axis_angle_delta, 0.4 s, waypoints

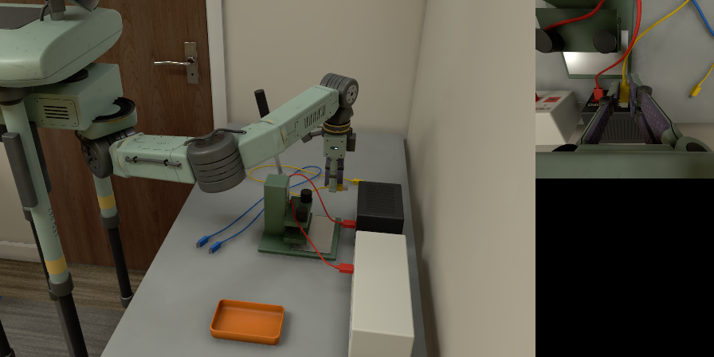R 740 120 125, 1 1 -100, 1 100 1, 14. Base. Camera 783 -1019 815, -15 84 -51, 98 18 -1

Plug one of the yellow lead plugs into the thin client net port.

position: 0.8 -1.4 -5.8; rotation: -0.39 0.40 0.83 1.3; gripper: 0.0
base: 0.0 0.0 0.0
